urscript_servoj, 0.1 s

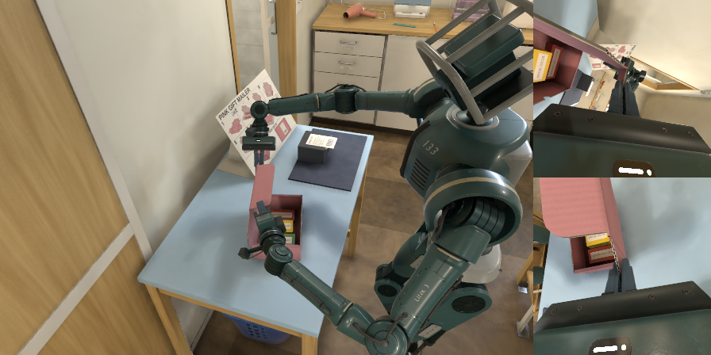R joints 74 27 -71 50 107 -82 -80, 599 -149 161, -7 59 -81, 99 11 0, 2. L joints 31 38 -37 94 119 -36 30, 539 76 221, 41 -91 -6, 20 3 98, 2. Torso joints 455. Base. Camera 317 850 1019, 19 -74 -65, -98 -20 -6
servoj([1.2903, 0.4791, -1.2375, 0.8663, 1.8698, -1.4234, -1.3898]) # right
rq_move(250) # right
servoj([0.5365, 0.6582, -0.6396, 1.6489, 2.0848, -0.6317, 0.5319]) # left
rq_move(250) # left
set_torso([0.455])
set_base([0.000, 0.000, 0.0000])

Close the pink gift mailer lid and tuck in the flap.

servoj([1.2938, 0.4716, -1.2387, 0.8503, 1.8720, -1.4327, -1.3894]) # right
rq_move(254) # right
servoj([0.4280, 0.5462, -0.5086, 1.5866, 2.1024, -0.7182, 0.1111]) # left
rq_move(255) # left
set_base([0.000, 0.000, 0.0002])
